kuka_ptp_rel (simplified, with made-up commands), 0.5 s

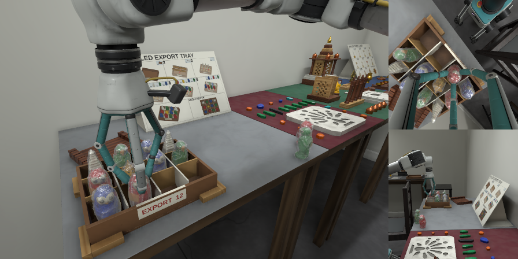R joints 123 8 -96 106 107 -83 -13, 523 128 78, 4 -2 -100, -30 95 -3, 32, tips 0 -20 199, 22 12 199, -19 11 199. Torso joints 203. Base. Camera 211 219 320, 74 -53 -41, -58 -81 -1

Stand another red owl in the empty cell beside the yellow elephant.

PTP_REL {A1 -0.20, A2 -0.05, A3 -0.09, A4 -0.03, A5 -0.21, A6 0.07, A7 0.02}
GRIP(17.1)
SET_thumb({thumb_x 0.0, thumb_y -2.1, thumb_z 0.6})
SET_index({index_x 3.6, index_y 2.8, index_z 1.5})
SET_middle({middle_x -3.1, middle_y 2.2, middle_z 1.7})
